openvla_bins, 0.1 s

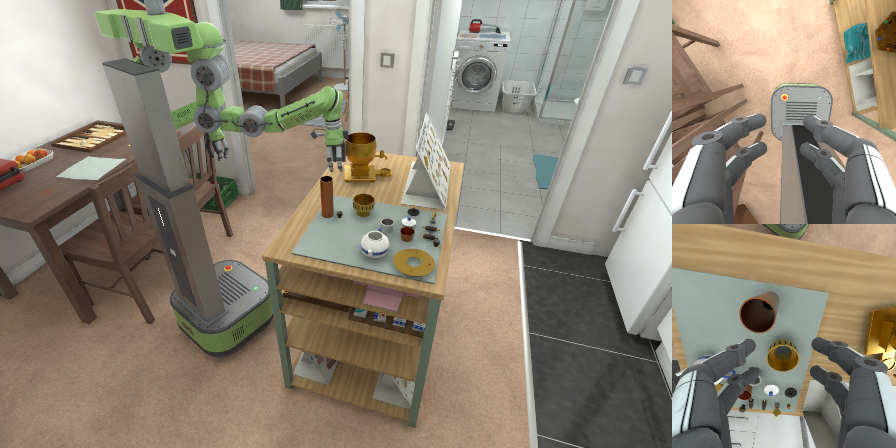R 7 -237 1536, 11 82 57, 15 -58 80, 62, tips 19 -39 147, 18 39 146, -18 39 146, -18 -39 146. L -586 -343 1958, 2 81 58, 76 37 -54, 40, tips 18 28 146, 18 -28 146, -18 -28 146, -18 28 146. Base. Camera 1794, -2 -81 -58

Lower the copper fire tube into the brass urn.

119 135 126 128 127 127 125 128 128 128 128 128 128 128 128 128 128 128 128 128 128 128 128 128 128 81 128 128 128 128 128 128 128 128 128 128 128 128 128 128 128
